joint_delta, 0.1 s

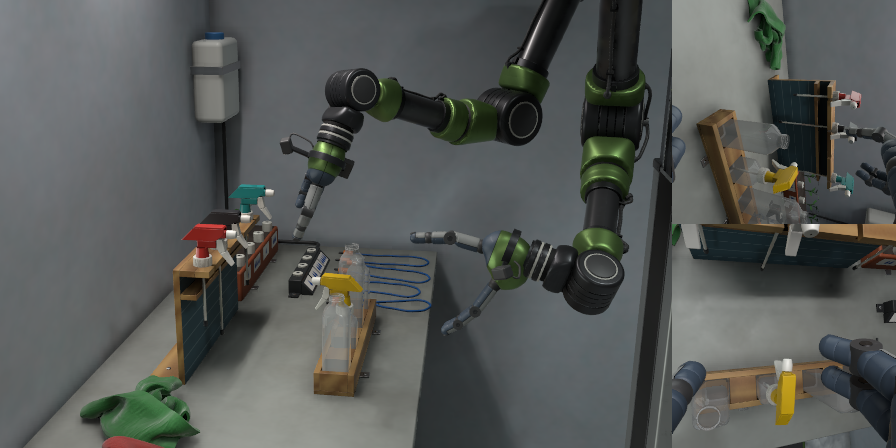R joints -37 21 87 9 -80 114, 570 88 306, 39 -28 -88, 3 -95 31, 77, tips 0 -62 146, 12 31 146, -12 32 146. L joints 80 -38 100 105 -98 54, 327 272 255, 92 -6 -39, 37 -18 91, 126, tips 0 75 145, 12 -74 147, -12 -74 147. Torso joints 830. Base. Camera 285 1532 712, 15 -95 -28, -99 -16 0

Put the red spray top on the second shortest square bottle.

R531546460574604458490t500511499i500500500m500499500 L496500500502504499500 B500500500
